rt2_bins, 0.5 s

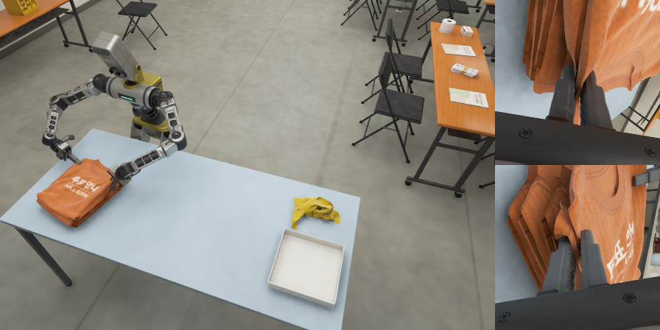R 480 -113 83, 8 88 -47, 4 47 88, 9. L 507 146 87, -6 -68 -73, -7 -73 68, 8. Base. Camera 1307 1251 1430, -64 -27 -72, -40 92 1

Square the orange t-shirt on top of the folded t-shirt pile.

0 129 129 129 128 128 128 228 128 126 129 126 128 128 177 128 128 128
